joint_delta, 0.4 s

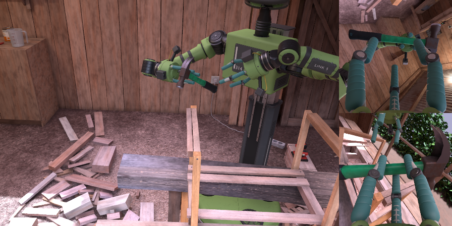R joints 50 38 -39 96 142 -61 53, 466 -19 443, -14 99 9, 50 -1 87, 35. L joints 112 71 -90 126 125 -48 -21, 412 94 455, 24 -79 -56, 96 28 2, 68. Torso joints 710. Camera 1226 660 833, -60 -64 -48, -74 68 2

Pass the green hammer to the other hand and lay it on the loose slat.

R384393605575519549479465 L475480557461597546399500
